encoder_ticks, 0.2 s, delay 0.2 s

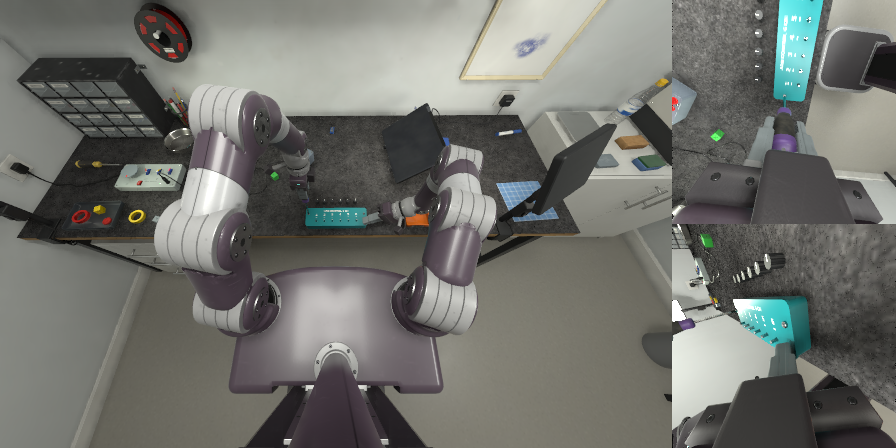R joints 18 69 23 82 67 57 -83, 409 -122 46, -1 81 -58, 1 -58 -81, 0. L joints -11 24 32 91 0 33 -83, 446 112 201, 1 0 -100, -100 7 -1, 29. Torso joints 751. Base. Head 0 64. Camera 1 0 855, 44 0 -90, 0 -100 0
2252,2829,2314,2977,2815,2691,1101,0,1919,2318,2411,3081,2045,2424,1108,29,751,0,0,2048,2048,2777

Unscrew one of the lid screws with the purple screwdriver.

2246,2833,2316,2974,2820,2674,1100,0,1922,2322,2412,3080,2052,2420,1701,0,750,0,0,2048,2048,2777
